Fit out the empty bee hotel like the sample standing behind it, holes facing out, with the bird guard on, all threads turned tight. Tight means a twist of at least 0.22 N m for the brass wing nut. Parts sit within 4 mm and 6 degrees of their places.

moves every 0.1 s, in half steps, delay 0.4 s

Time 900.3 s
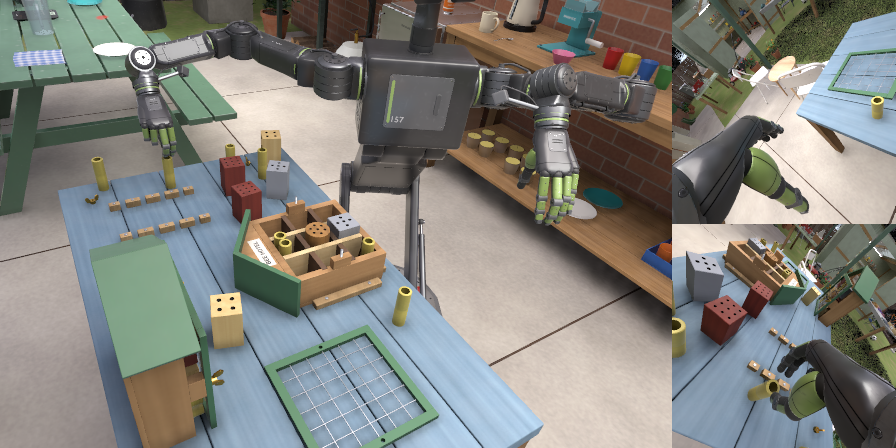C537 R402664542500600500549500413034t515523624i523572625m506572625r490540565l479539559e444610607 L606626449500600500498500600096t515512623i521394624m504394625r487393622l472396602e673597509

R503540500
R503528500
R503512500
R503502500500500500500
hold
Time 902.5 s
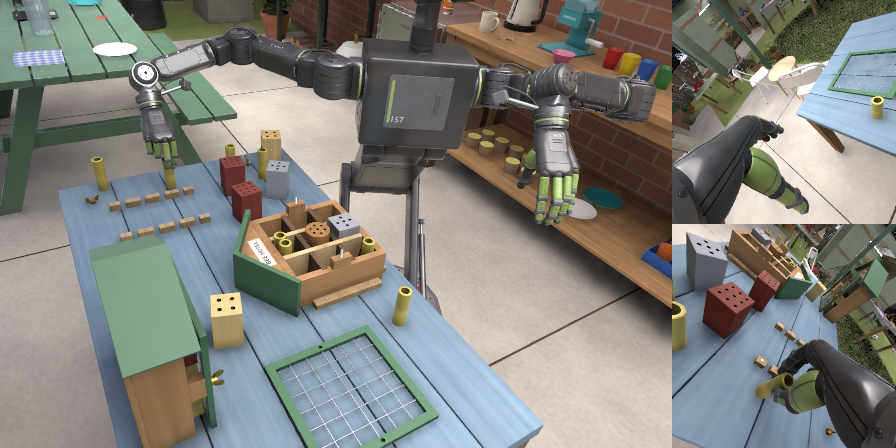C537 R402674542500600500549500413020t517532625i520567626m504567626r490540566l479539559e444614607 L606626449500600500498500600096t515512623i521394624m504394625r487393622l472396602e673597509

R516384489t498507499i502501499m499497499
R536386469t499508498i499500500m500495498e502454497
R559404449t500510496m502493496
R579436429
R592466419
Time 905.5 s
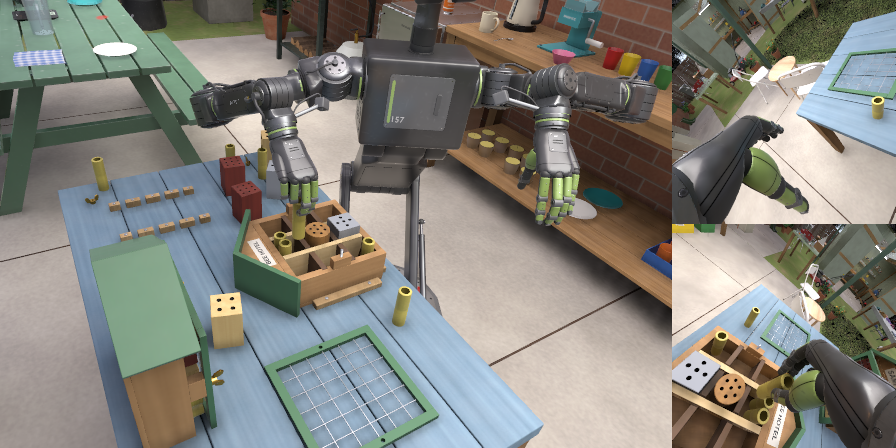C537 R494645459500600501549500413020t516531626i520567625m503566626r490540566l479539559e437628531 L606626448500600500498500600096t515512623i521394624m504394625r487393622l472396602e673596509

hold
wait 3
R501498506
hold
hold
hold
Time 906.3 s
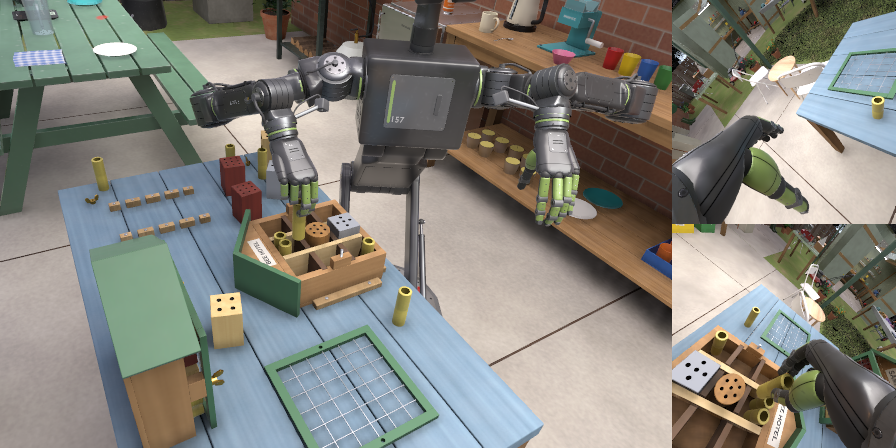C537 R494646459500600500549500413020t516531626i520567625m503566626r490540566l479539559e436628531 L606626448500600500498500600096t515512623i521394624m504394625r487393622l472396602e673596509

Re498494503
R502496501e494476505
Re491466508
Re492470511
Re495472506
Re496474505
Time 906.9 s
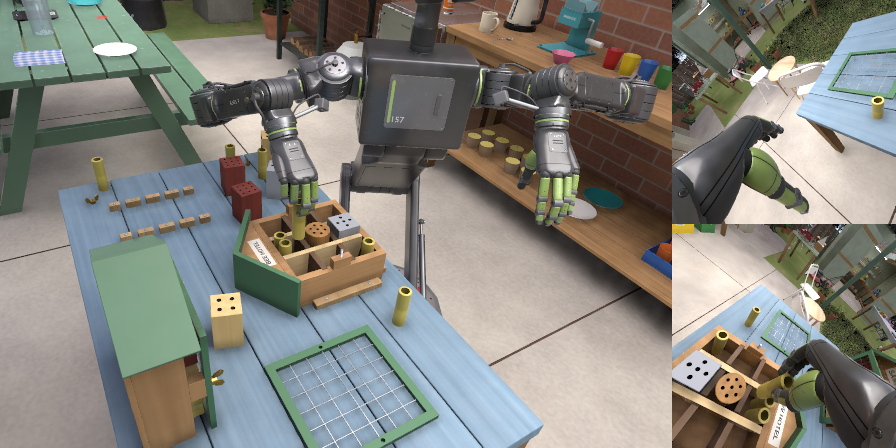C537 R494646459500600500549500413020t516531626i520567625m503566626r490540566l479539559e436627532 L606626448500600500498500600096t515512623i521394624m504394625r487393622l472396602e673596509

Re496474505
Re495474506
Re496480505
Re499480504 Le500498500
hold
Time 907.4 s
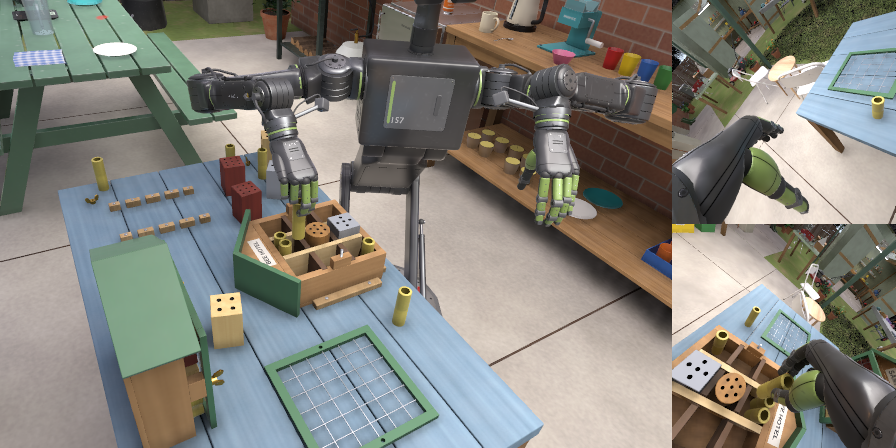C537 R494646459500600501549501413020t516531626i520567625m503566626r490540566l479539559e434619534 L606627448500600500498500600096t515512623i521394624m504394625r487393622l472396602e673597509

R500498503499500502500e500488503
hold
R502496501
hold
hold
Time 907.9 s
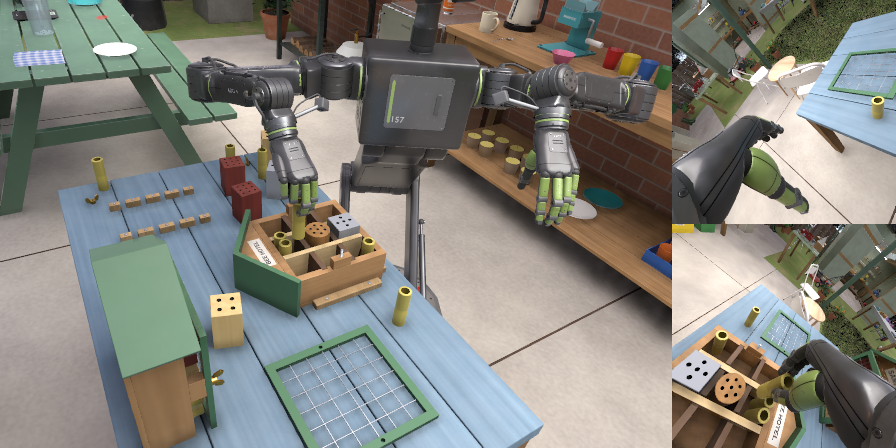C537 R494646459500600500549500413020t516531626i520567625m503566626r490540566l479539559e434614536 L606626448500600500498500600096t515512623i521394624m504394625r487393622l472396602e673596509

R502510511
R503522520497500500500
R498530513
R495534504
R496534499
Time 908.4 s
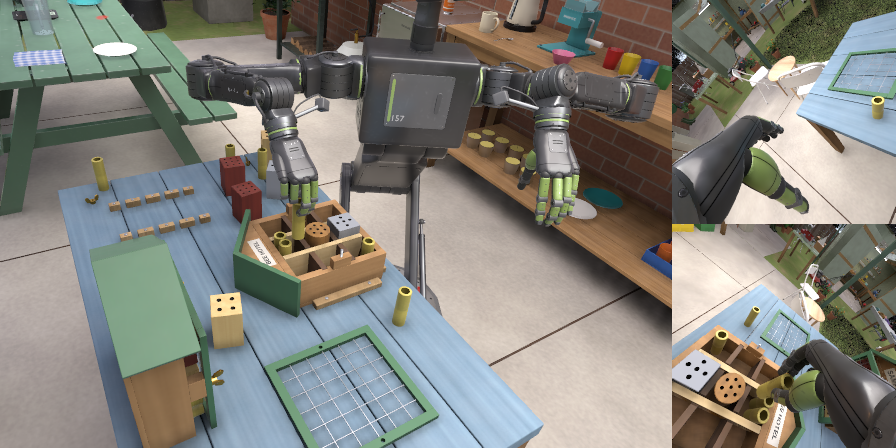C537 R494646459500600500549500413020t516531626i520567625m503566626r490540566l479539559e434613536 L606626448500600500498500600096t515512623i521394624m504394625r487393622l472396602e673596509

R498526499
R500514500
hold
R502498504
hold
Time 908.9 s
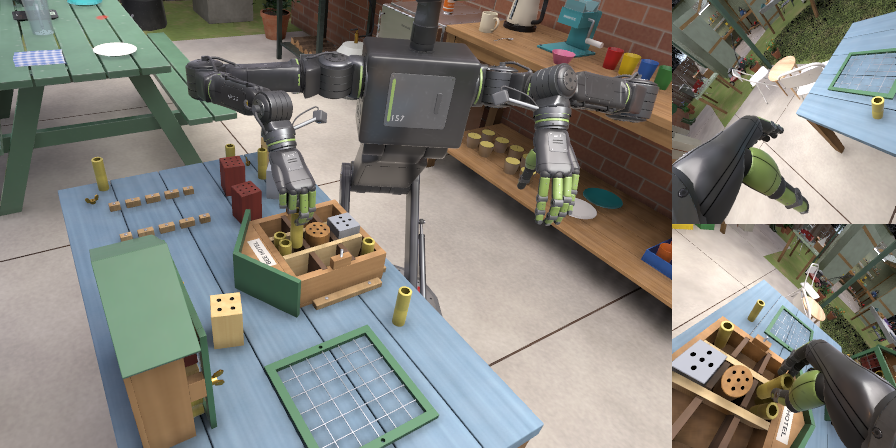C537 R493653461500600499549499413020t516531626i520567625m503566626r490540566l479539559e432614539 L606626448500600500498500600096t515512623i521394624m504394625r487393622l472396602e673596509

R502500501
R504518501
R508536499
R507550498
R506556499
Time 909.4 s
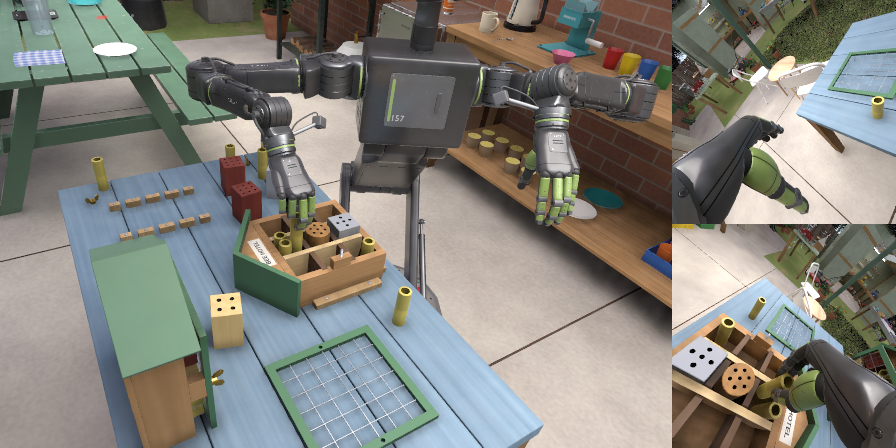C537 R493656461500600499549499413020t516531626i520567625m503566626r490540566l479539559e432615540 L606626448500600500498500600096t515512623i521394624m504394625r487393622l472396602e673596509

R504550501
R502538501
R500520503497502500500t498502498i502499500m502501499
R500506503t497504497m503501499
Rt497506496i503499501m504502499
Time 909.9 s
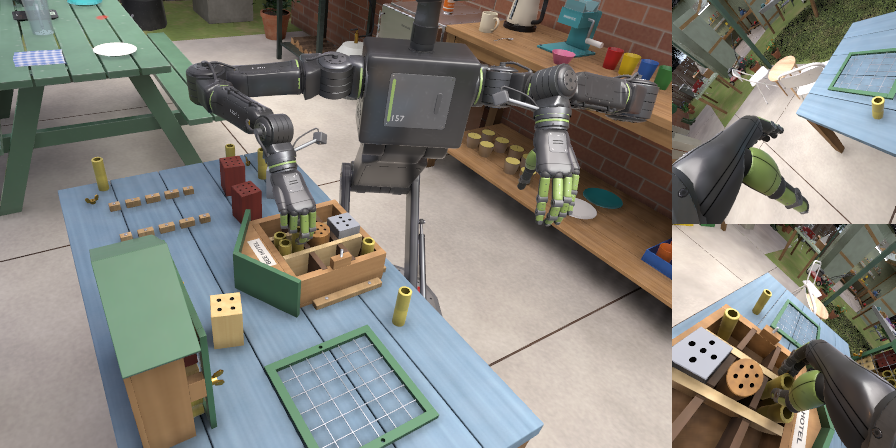C537 R494667460500600499549500413020t516531626i520567625m503566626r490540566l479539559e433617539 L606626448500600500498500600096t515512623i521394624m504394625r487393622l472396602e673596509

Rt498508495m503500499
Rt500507497m501498499
R503506502t501502500i499500500m499498500
Rt501498502i499502499m499500500
Rt501496501i499504499m499502500
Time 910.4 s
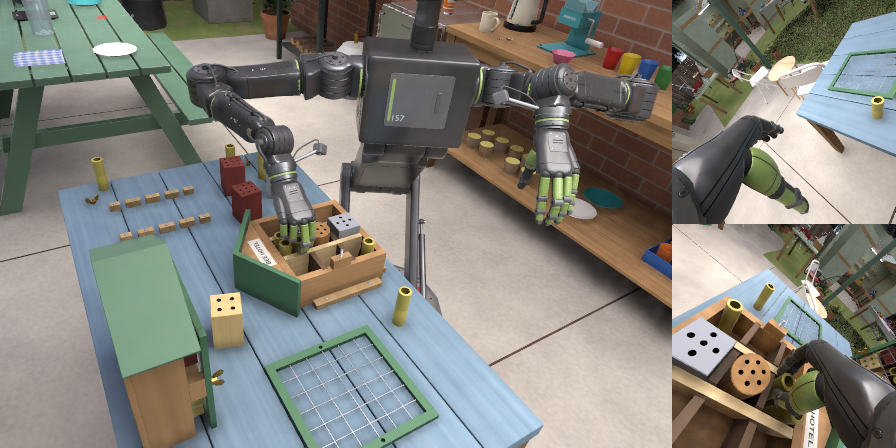C537 R494671460500600497548498412022t514530624i522566625m505568625r490540566l479539559e433618539 L606626448500600500498500600096t515512623i521394624m504394625r487393622l472396602e673596509

Rt500495501i499507500m499505500
Rt501488500i501513501m499510500
Rt501490500i502515501m500511501
Rt501494500i503516501m501510501
Ri503513501
